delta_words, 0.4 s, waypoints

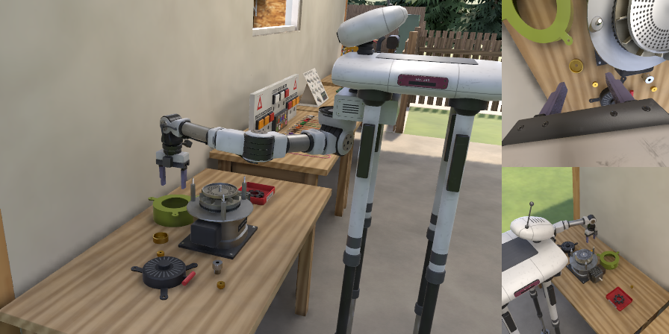R -261 620 1548, 1 100 0, 94 0 -34, 72. Base. Camera 850, 1 33 94, 100 -3 0

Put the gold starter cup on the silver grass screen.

R left 50 down 104 near 8 tipleft 1
